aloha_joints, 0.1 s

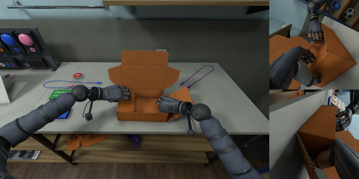R joints 21 27 -31 107 54 -51 -87, 566 -69 35, 80 13 -59, -18 98 -2, 0, tips 16 40 124, 21 52 126, 5 52 125, -12 50 122, -28 50 109. L joints 26 53 -36 112 86 -37 -60, 523 149 72, 51 -26 -82, -13 92 -37, 50, tips 15 -15 124, 21 -80 125, 4 -78 125, -12 -79 122, -28 -81 109. Torso joints 630. Base. Head 10 45. Camera 128 15 563, 69 12 -71, 18 -98 0
[0.448, 0.929, -0.636, 1.950, 1.492, -0.649, -1.045, 0.52, 0.015, -0.015, 0.124, 0.021, -0.080, 0.125, 0.004, -0.078, 0.125, -0.012, -0.079, 0.122, -0.028, -0.081, 0.109, 0.369, 0.470, -0.535, 1.862, 0.936, -0.884, -1.517, 0.00, 0.016, 0.040, 0.124, 0.021, 0.052, 0.126, 0.005, 0.052, 0.125, -0.012, 0.050, 0.122, -0.028, 0.050, 0.109, 0.630, 0.000, 0.000, 0.000, 0.178, 0.789]

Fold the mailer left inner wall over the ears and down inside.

[0.540, 0.902, -0.717, 1.976, 1.237, -0.760, -0.869, 0.50, 0.015, -0.016, 0.124, 0.021, -0.078, 0.125, 0.004, -0.079, 0.125, -0.012, -0.080, 0.122, -0.028, -0.082, 0.110, 0.361, 0.471, -0.537, 1.846, 0.953, -0.863, -1.543, 0.00, 0.021, 0.079, 0.101, 0.018, 0.023, 0.109, 0.005, 0.046, 0.122, -0.012, 0.047, 0.120, -0.027, 0.048, 0.109, 0.629, 0.000, 0.000, 0.000, 0.179, 0.789]
